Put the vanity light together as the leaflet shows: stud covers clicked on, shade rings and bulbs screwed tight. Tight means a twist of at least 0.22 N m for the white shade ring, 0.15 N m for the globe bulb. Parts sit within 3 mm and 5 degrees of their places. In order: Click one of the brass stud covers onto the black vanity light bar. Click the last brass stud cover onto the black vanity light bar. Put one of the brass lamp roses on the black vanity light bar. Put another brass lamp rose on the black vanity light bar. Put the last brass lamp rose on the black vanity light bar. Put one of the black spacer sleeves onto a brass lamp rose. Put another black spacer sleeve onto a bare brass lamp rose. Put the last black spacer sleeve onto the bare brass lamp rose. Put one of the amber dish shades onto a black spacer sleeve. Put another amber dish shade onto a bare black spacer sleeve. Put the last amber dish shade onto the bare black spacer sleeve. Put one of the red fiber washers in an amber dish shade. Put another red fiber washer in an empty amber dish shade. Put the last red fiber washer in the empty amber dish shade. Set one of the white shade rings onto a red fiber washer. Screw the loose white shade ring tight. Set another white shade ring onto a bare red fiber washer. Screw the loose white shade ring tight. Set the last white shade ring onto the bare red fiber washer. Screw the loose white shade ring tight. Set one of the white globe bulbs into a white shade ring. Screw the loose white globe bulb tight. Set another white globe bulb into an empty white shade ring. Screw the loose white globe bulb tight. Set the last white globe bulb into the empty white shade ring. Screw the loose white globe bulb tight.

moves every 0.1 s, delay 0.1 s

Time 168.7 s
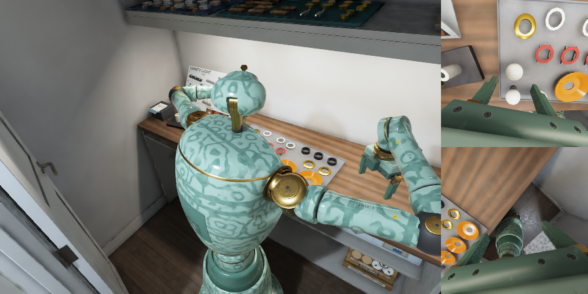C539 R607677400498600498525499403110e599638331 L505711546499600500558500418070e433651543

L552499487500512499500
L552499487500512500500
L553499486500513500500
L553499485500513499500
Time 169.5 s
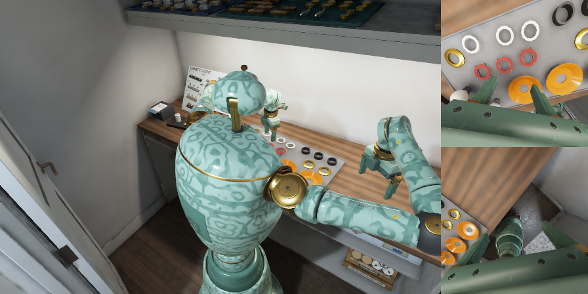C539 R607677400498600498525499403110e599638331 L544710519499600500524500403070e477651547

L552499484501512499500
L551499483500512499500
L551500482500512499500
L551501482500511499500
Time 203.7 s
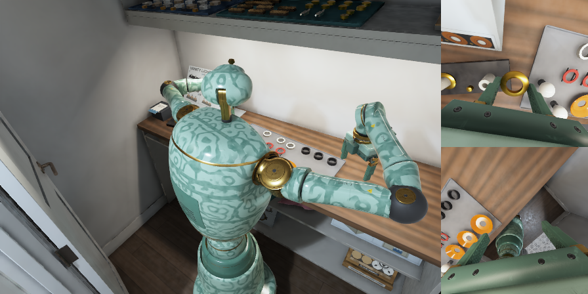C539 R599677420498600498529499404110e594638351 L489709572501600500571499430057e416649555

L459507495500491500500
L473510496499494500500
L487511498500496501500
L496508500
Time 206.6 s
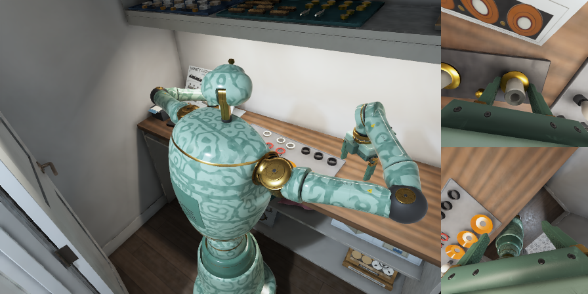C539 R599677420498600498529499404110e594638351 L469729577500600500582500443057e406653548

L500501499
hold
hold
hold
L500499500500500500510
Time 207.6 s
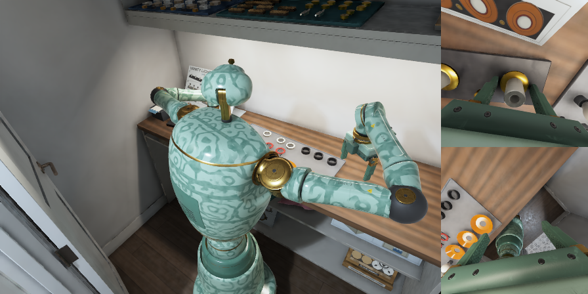C539 R599677420498600498529499404110e594638351 L470729577500600500582500443067e406653549

L500482499
L500473499
L502468499
L507470498499501500500
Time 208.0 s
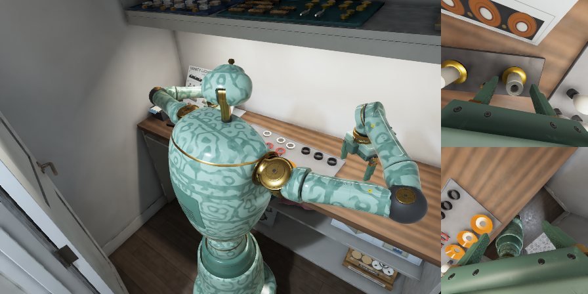C539 R599677420498600498529499404110e594638351 L470720577500600500582500443067e404652548

L518477496499503500491
L531484493500503500500
L542491491500504500500
L548496489500505501500e525493529
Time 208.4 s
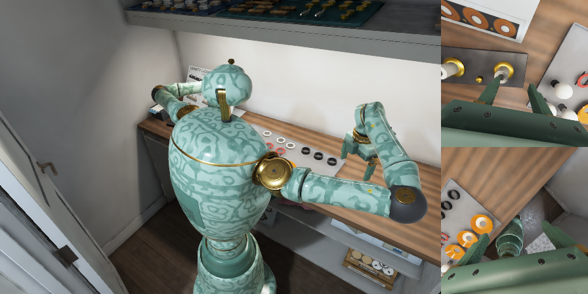C539 R599677420498600498529499404110e594638351 L478712572501600500580500440058e407651550

L550498489500505501500e531492531
L551498489500505500500e534490530
L552499488500505500500
L552499488500505500500
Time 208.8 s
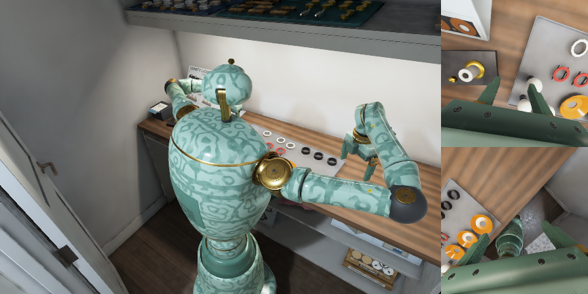C539 R599677420498600498529499404110e594638351 L498711561499600500576500434058e423648558

L551499488500505499500
L552499489500506499500
L552499489500506499500
L553500489500506499500
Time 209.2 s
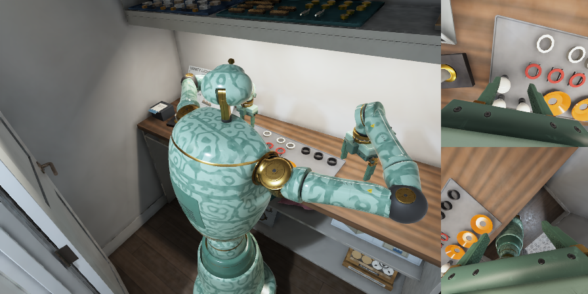C539 R599677420498600498529499404110e594638351 L518711549499600500570500428058e445645563

L552499489500506500500
L552499489500506500500
L552499489501506499500
L552499489501506499500
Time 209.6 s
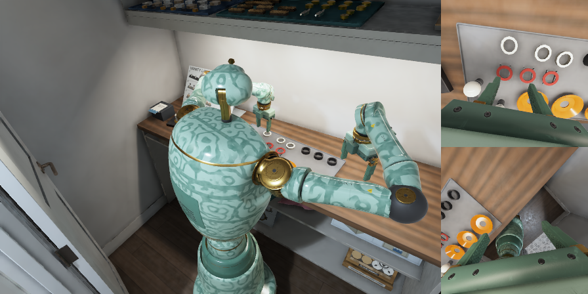C539 R599677420498600498529499404110e594638351 L538711538499600500563501423058e468644561

L553500489500506499500
L553500489500506499500
L552501489500505499500
L553503489501505499500
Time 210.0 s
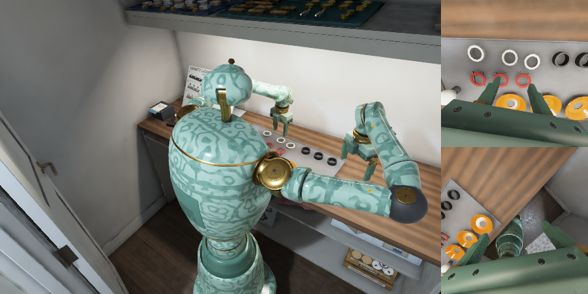C539 R599677420498600498529499404110e594638351 L558711526499600500556500417058e489644553

L552507490501505499500
L552510490500505498500
L546515491500505498500
L537520493501504499500
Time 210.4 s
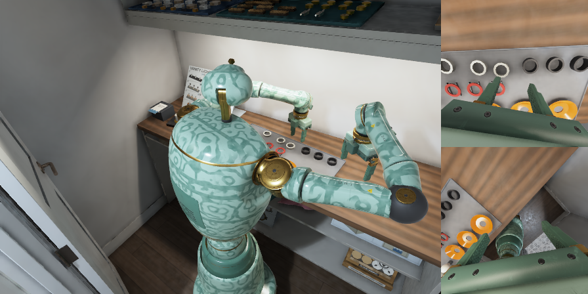C539 R599677420498600498529499404110e594638351 L578715515499600499550500414058e508648539

L524522496501503499500
L512519498
L503513501
L499506502
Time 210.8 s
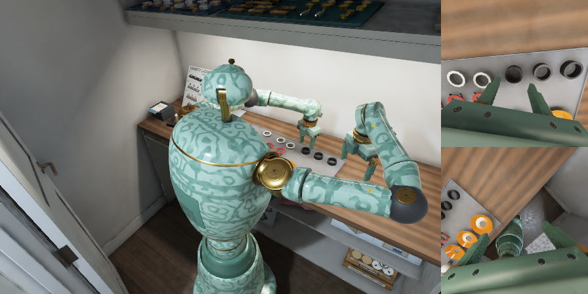C539 R600677420498600498529499404110e594638351 L586723510499600500547500412058e517655529

L499503501
hold
hold
hold
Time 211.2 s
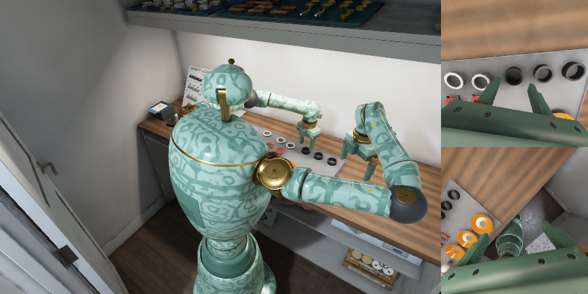C539 R599677420498600498529499404110e594638351 L586725510500600500547500412058e516656528

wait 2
L500503501500500500497
L500508502500500500497
L500514502
L501518503
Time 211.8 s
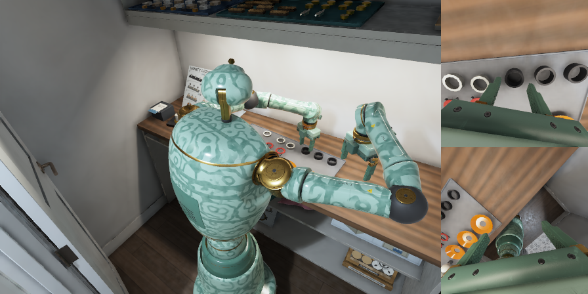C539 R599677420498600498529499404110e594638351 L586727511500600500547500412055e517658528

L501516502
L500510500
L499505499
hold
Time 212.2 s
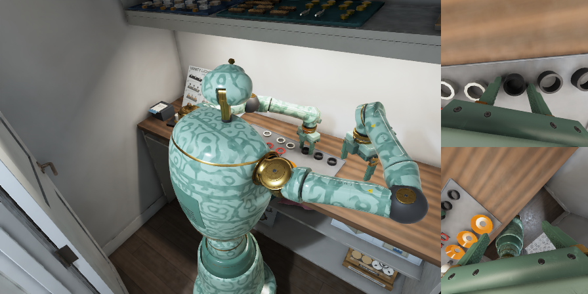C539 R599677420498600498529499404110e594638351 L586733512500600500547500412055e517662526

L500500500
hold
L500500499500500500484
hold
hold
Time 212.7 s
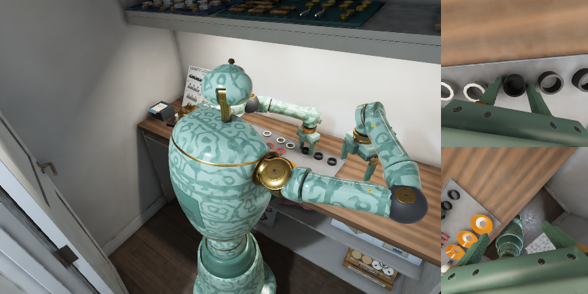C539 R599677420498600498529499404110e594638351 L587733512500600500547500412043e517662526

hold
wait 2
L500493500
L498486500
L493476501500499500500
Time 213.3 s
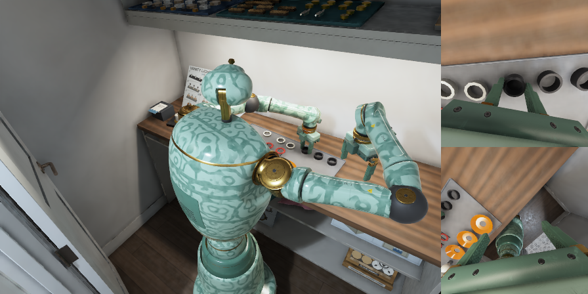C539 R600677420498600498529499404110e594638351 L587732511500600500547500412042e517662526

L487469502500498500500e485477514
L477469504500497500500
L468473506499496501500
L461478507499496501500
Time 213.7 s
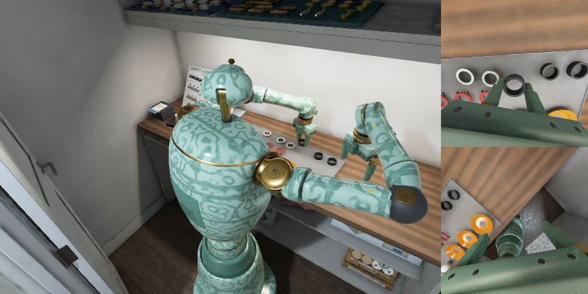C539 R600677420498600499529499404110e594638351 L580720515501600500550500413042e513653534

L457482507499496501500
L455486508499496501500
L453488508499496501500
L451491509499496501500
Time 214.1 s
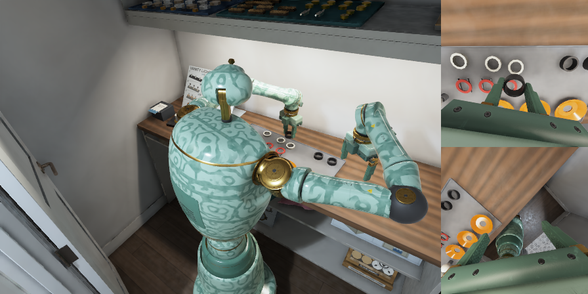C539 R599677420498600499529499404110e594638351 L565712523501600500555500416042e499646547

L450493509500495501500
L449494509500495501500
L449495509499495501500
L448496509499494501500
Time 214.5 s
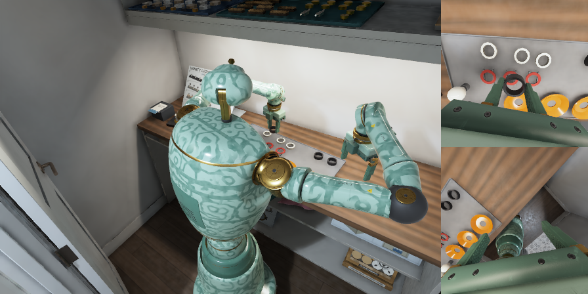C539 R599677420498600499529499404110e594638351 L548710532501600500559500420042e480643558

L447497509499494500500
L446498509499495500500
L446499509500495501500
L446500510500494501500
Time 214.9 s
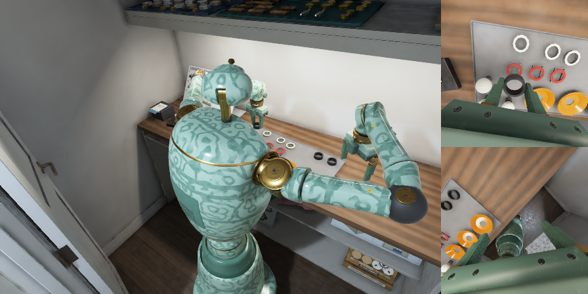C539 R599677420498600499529499404110e594638351 L526708544501600500566499425042e458643563

L445500510499494501500
L444500510499494500500
L444500510500494500500
L445501510500494501500
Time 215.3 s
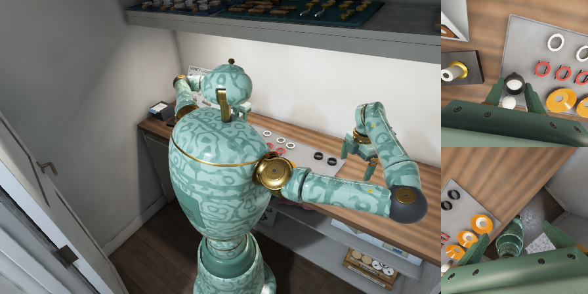C539 R599677420498600499529499404110e594638351 L505708556501600499573499431042e435645561

L445501511500494501500
L445500511500494501500
L445500511500494500500
L445501511500494500500
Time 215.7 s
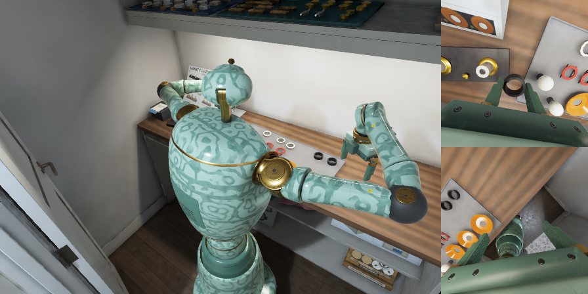C539 R599677420498600498529499404110e594638351 L484708567501600500578499438042e414649554

L445501510500494500500
L445501510500495501500
L445500511500495501500e485509474
Re501502501 L445500511500494500500e487510477
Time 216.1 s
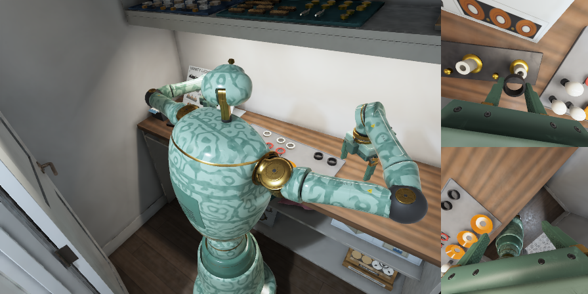C539 R599677420498600499529499404110e594638351 L463708579501600500583499444042e400652544

L445500511500494500500e490508479
L445500511500495501500e492505482
L445501511501495501500e495505487
L445501512501495501500e496504491
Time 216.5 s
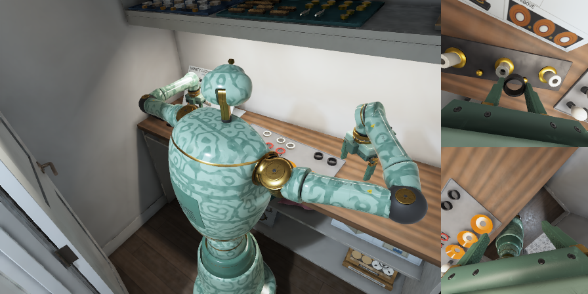C539 R599677420498600499529499404110e594639351 L442708590501600499587499451042e393656537

L445500512500495501500e499504495
L445500511500495501500
L446501511501495501500
L450503510501496501500
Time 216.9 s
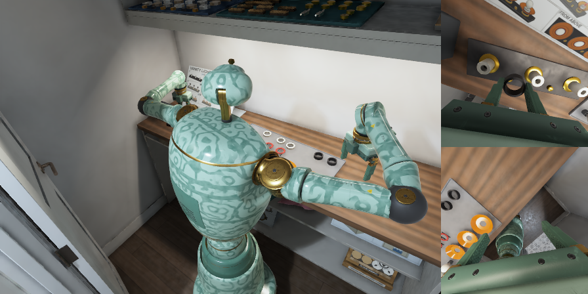C539 R599677420498600499529499404110e594639351 L421708601500600499591499458042e392657535

L457506509501497501500
L472509506501498501500
L486510503501498501500
L495508501
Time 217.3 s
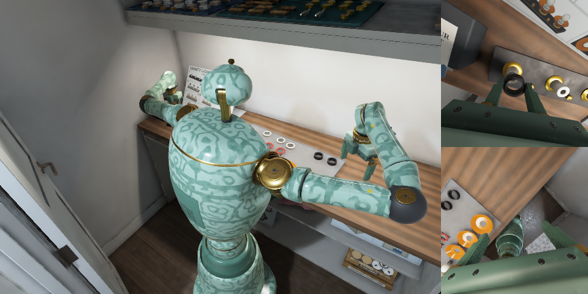C539 R599677420498600498529499404110e594639351 L408711608501600500592499461042e393657537

L498504501
hold
hold
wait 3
L501503500
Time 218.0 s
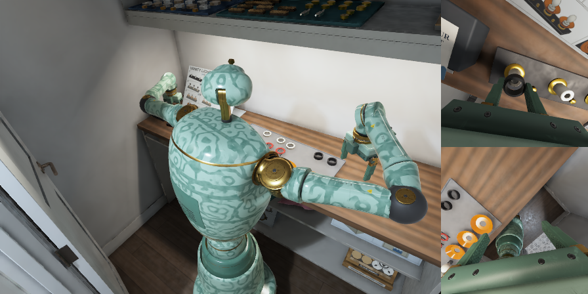C539 R599677420498600498529499404110e594639351 L406713609500600500593500462042e394657537

L501507500
L500510500
L500512500
L500517500e501503502
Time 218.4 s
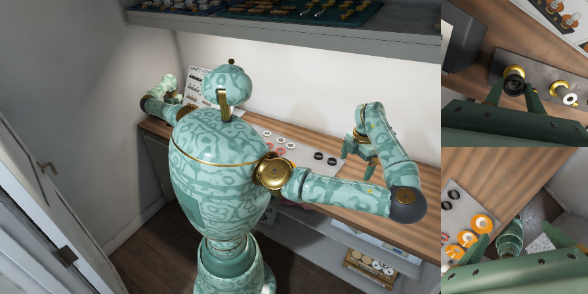C539 R599677420498600498529499404110e594639351 L407717609500600500592500462042e394657538

L500520500e502505503
L500517500
L500511499
L500507499
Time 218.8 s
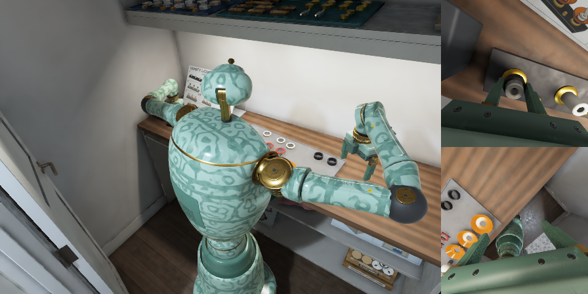C539 R599676420498600498529499404110e594638351 L407724609500600500592500462042e395658538

hold
L500501500
hold
hold
hold
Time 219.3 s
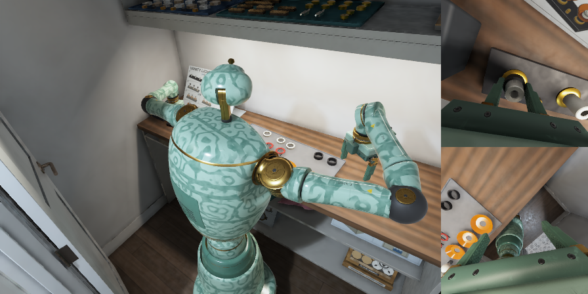C539 R599677420498600498529499404110e594638351 L407726609500600500592500462042e395658539

L500500500500500500512
hold
hold
L500499499
L500496499
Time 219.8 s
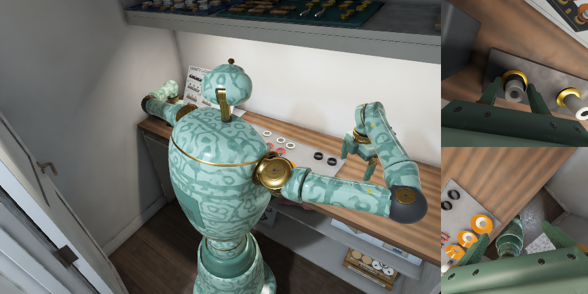C539 R599677420498600498529499404110e594638351 L407726609500600500592500462054e395658539

L500490499
L500481500
L500472500
L508471498499502500504
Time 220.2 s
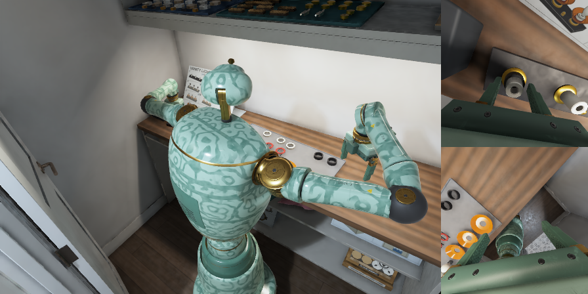C539 R599677420498600498529499404110e594638351 L407721609500600501592500462054e394658538

L521476496499504500500
L535484493500505500500e497503494
L545491491500506500500e497504493
L551496490499507500500e499501497
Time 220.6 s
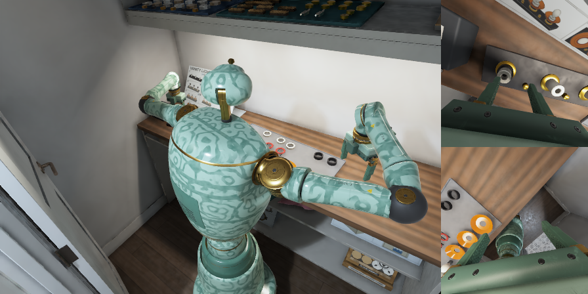C539 R599677420498600498529499404110e594638351 L414711605500600500591500458058e392657536

L555498489499508499500e500498501
L557499489499508499500e501497503
L556500488499508500500e503496508
L557499489499509500500e506495514
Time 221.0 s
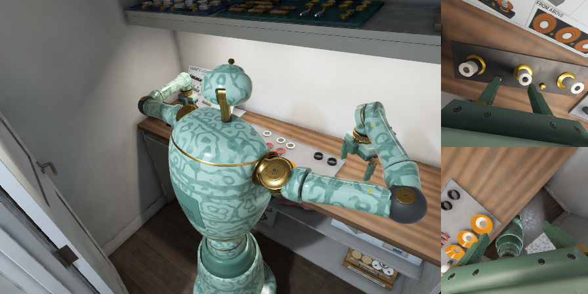C539 R599677420498600498529499404110e594639351 L434710595500600501586501448058e392657536

L556499489499509499500
L557500489500509499500
L557500489500509499500
L556500489499509499500
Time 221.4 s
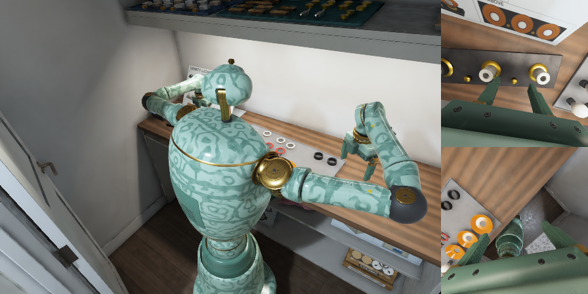C539 R599677420498600498529499404110e594639351 L456710584499600501578501438058e397654541

L556499489499510499500
L556499489500510500500
L556499489500510500500
L556500489500510500500
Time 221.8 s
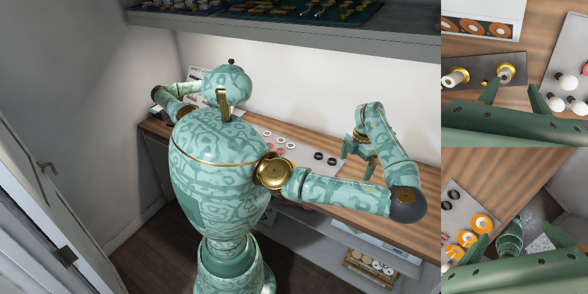C539 R599677420498600498529499404110e594639351 L478710572500600500569501427058e409651550

L555500490500509499500e536487533
L555499490500509499500e538487530
L555498491500510500500e543488529
L555500490500510500500
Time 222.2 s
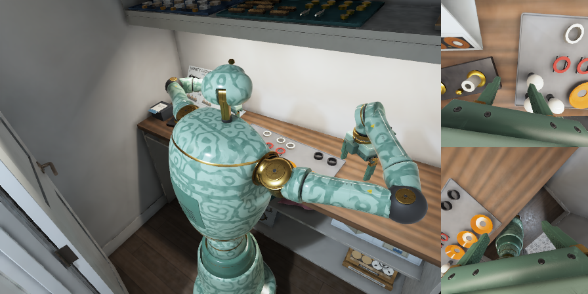C539 R599677420498600498529499404110e594639351 L500710561500600500558501418058e427646559

L555500490500510499500
L555499491500509499500
L555499491500509500500
L556499490500509499500
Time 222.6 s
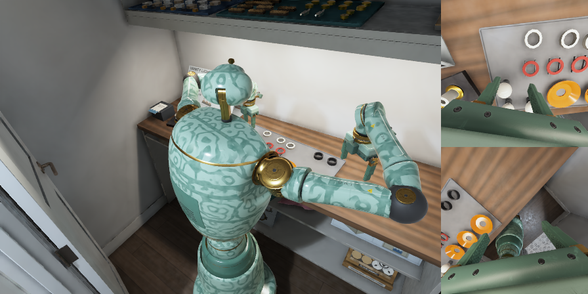C539 R599677420498600498529499404110e594638351 L521711550499600500545500411058e451643563

L556499490501509499500
L555499491501509499500
L556499491500509499500
L556499491500509499500
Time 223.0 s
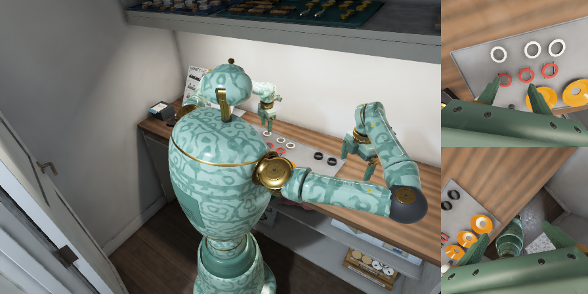C539 R599677420498600498529499404110e594638351 L543710538499600500533500406058e474642560

L557499491501509499500
L556499491501508499500
L556499491501507499500
L554499492501507499500
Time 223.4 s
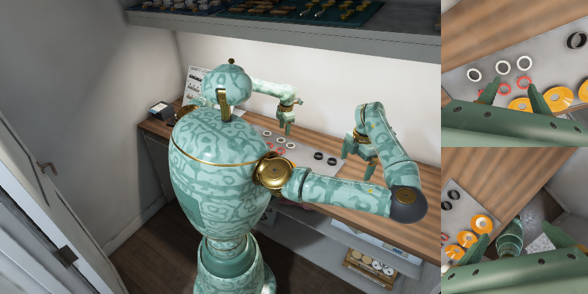C539 R599677420498600498529499404110e594638351 L564710527499600499521500402058e496644549

L550499492501507499500
L539499494501505499500
L526499496501503499500
L514499499
